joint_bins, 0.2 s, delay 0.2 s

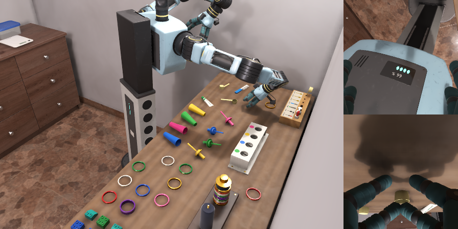R joints 80 74 -107 85 -54 77 -27, 385 -342 813, -27 54 -79, -90 -44 1, 19, tips 19 -18 131, 19 18 131, -19 6 127, -19 -7 127. L joints 124 -11 -89 81 -24 109 9, 196 -74 1138, -49 34 -80, -6 -93 -36, 112, tips 19 66 131, 19 -66 131, -19 -66 131, -19 66 131. Torso joints 664. Base. Camera -662 -1197 1665, 44 68 -59, 84 -54 0

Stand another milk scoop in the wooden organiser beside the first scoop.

128 128 128 128 128 128 128 45 128 128 128 128 128 128 128 128 128 128 128 128 128 128 128 128 128 128 128 255 128 128 128 128 128 128 128 128 128 128 128 128 128 128 128 128
